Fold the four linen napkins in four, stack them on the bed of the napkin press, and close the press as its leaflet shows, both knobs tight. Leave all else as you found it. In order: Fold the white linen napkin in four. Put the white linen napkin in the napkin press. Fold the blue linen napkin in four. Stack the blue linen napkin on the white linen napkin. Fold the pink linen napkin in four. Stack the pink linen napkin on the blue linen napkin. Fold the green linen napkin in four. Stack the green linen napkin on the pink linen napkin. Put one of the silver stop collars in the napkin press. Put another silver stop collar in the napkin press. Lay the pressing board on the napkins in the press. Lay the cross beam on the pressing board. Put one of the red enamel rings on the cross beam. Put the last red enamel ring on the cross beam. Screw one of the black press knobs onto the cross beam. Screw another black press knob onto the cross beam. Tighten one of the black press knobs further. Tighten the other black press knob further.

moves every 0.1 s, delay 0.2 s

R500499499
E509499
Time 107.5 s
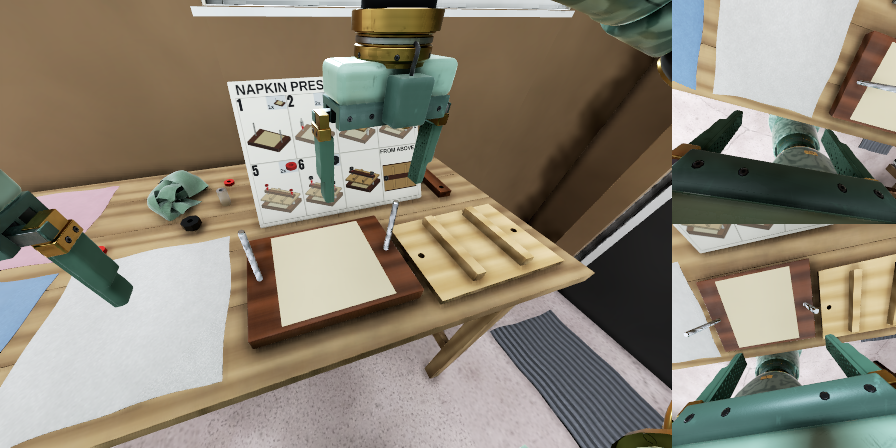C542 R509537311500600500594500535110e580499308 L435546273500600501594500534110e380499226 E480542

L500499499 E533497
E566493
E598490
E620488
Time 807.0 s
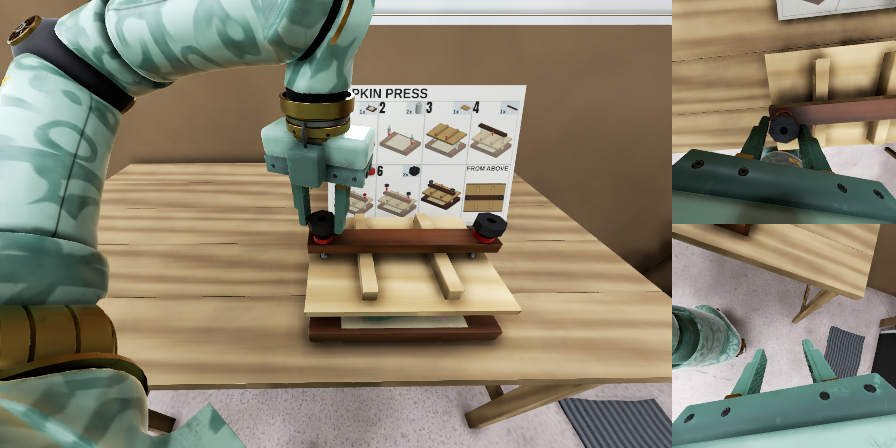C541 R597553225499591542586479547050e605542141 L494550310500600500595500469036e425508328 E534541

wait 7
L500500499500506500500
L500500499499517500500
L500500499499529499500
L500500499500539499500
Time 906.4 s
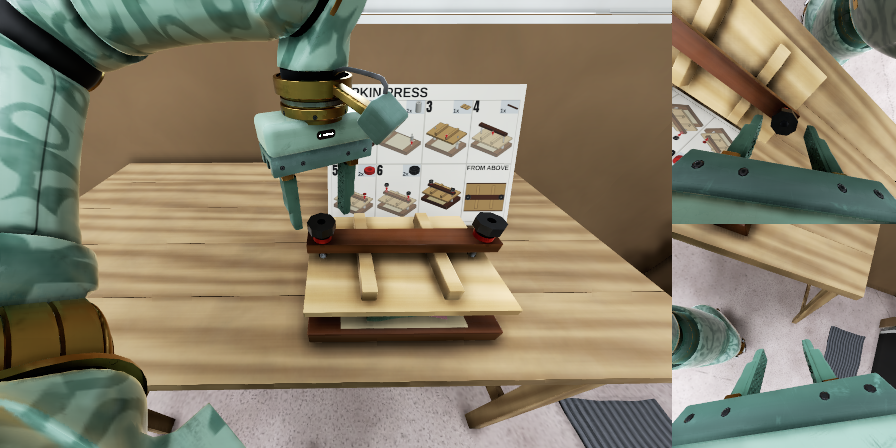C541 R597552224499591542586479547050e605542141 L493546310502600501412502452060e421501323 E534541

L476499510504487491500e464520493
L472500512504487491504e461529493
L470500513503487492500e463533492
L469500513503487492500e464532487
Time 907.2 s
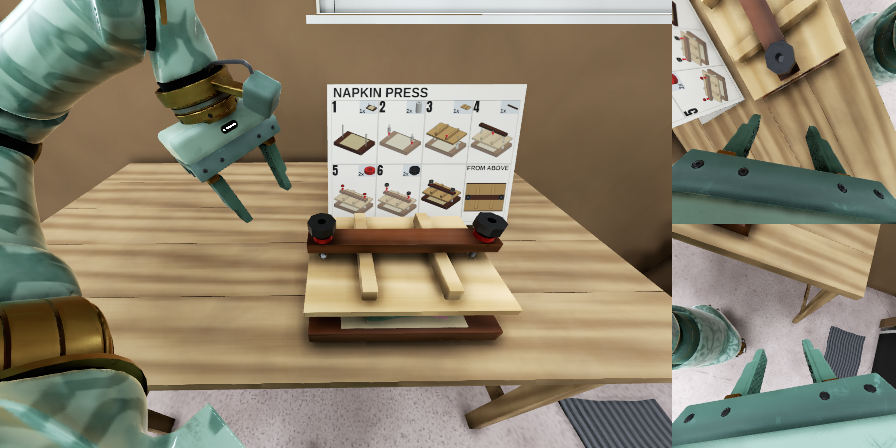C541 R597552224499591542586479547050e605542141 L470546320526596512440526424064e390526313 E534541

L473509512496489490500
L472510513496489490500
L471512513496489490500
L471513513497489490500
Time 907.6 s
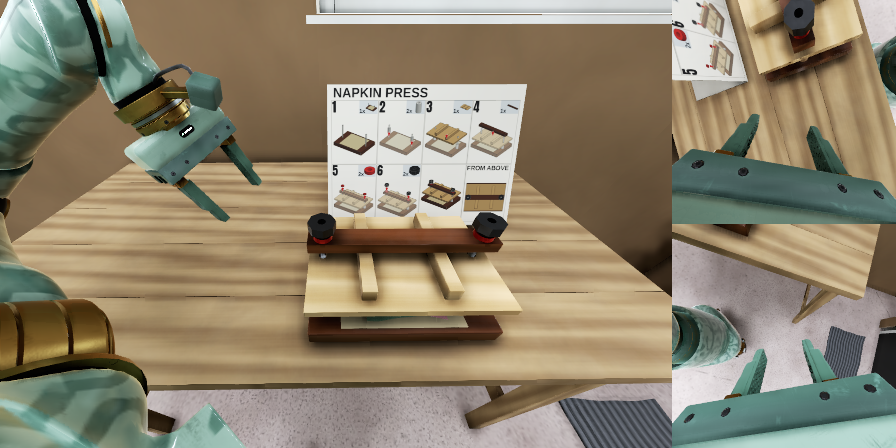C541 R597552224499591542586479547050e605542141 L457550325539591512459529414067e378540300 E534541

L471514513497489490500
L471515514496489490503
L476513512497491492500
L483510508498494494500
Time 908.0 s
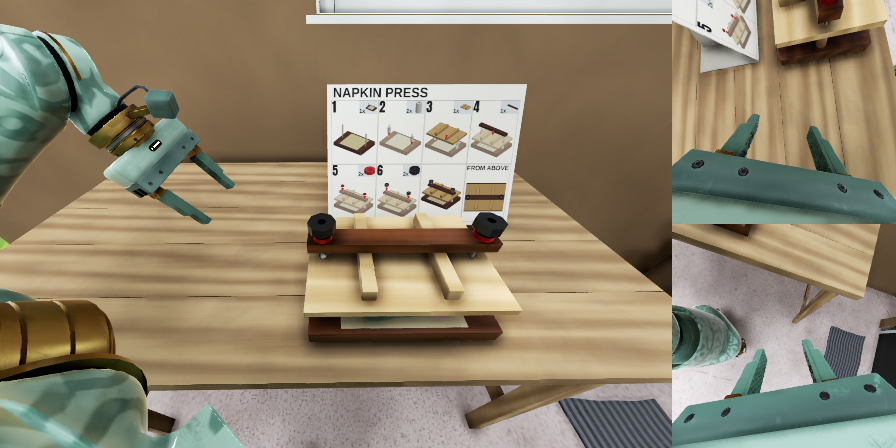C541 R597552224499591542586479547050e605542141 L444557332552584515479529407070e372553284 E534541

L491505504499497497500
hold
hold
hold
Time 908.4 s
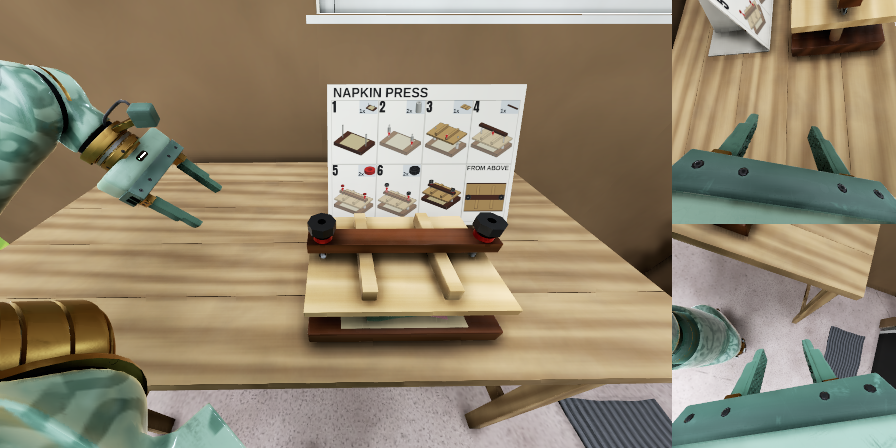C541 R597552224499591542586479547050e605542141 L439560334555582516486528405070e371557279 E534541

hold
hold
hold
hold
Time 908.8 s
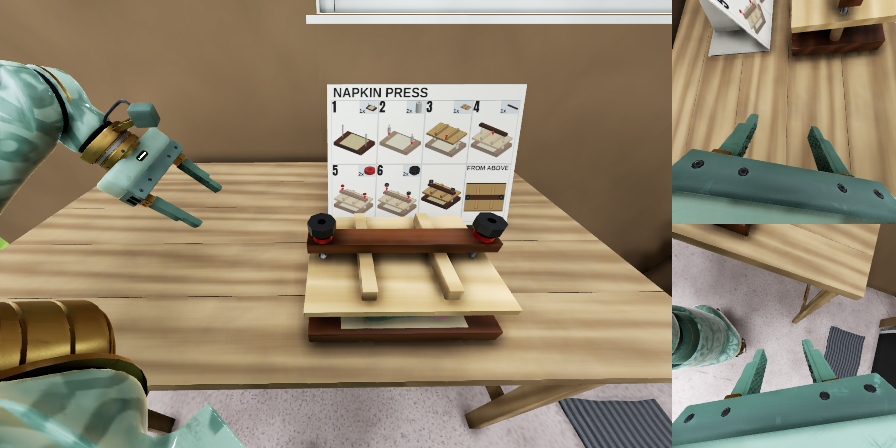C541 R597552224499591542586479547050e605542141 L439560334555582516486528405070e371557279 E534541

hold
hold
hold
hold
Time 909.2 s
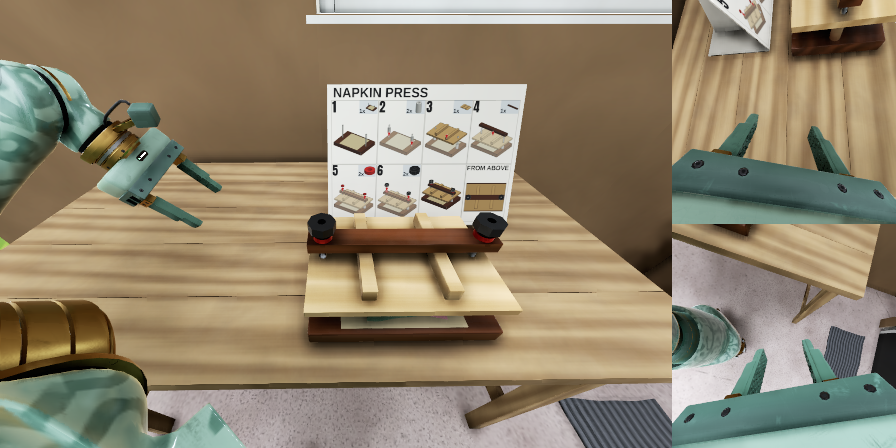C541 R597552224499591542586479547050e605542141 L439560334555582516486528405070e371557279 E534541

done
